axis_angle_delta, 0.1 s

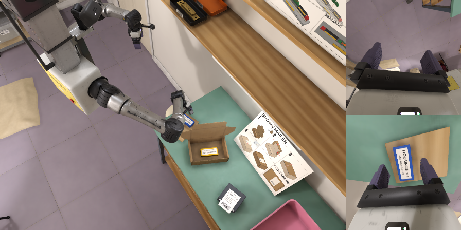R 384 -487 92, 1 -42 -91, -100 -1 0, 74. L 445 -32 416, 1 -6 -100, -77 -63 3, 94. Base. Camera -250 -980 1594, 34 33 -88, 67 -74 -2

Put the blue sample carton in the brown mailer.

right position: 0.2 0.0 -0.2; rotation: -0.52 -0.57 -0.64 0.5
left position: 0.0 0.0 0.0
base: 0.0 0.0 0.0
